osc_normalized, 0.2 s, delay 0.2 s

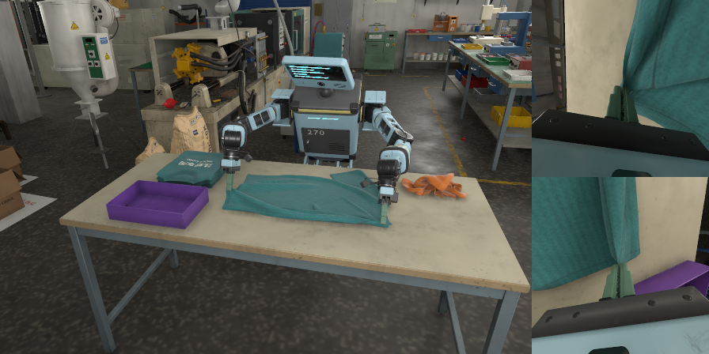R 761 -324 67, 37 0 -93, 93 -1 37, 2. L 823 306 22, 62 -2 -78, -78 0 -62, 2. Base. Camera 2098 219 788, -87 -25 -43, -26 96 -3

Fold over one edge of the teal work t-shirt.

[-0.066, 0.003, -0.068, -0.003, 0.073, 0.001, 0.96, 0.001, -0.004, 0.000, 0.000, 0.000, 0.000, 0.99, 0.000, 0.000, 0.000]
